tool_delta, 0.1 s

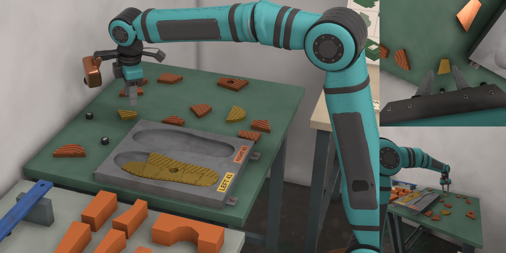R -176 862 1576, -5 99 12, 33 13 -94, 44. Camera 930, 0 52 85, 100 1 0

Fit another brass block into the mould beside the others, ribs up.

R498499513486502525500
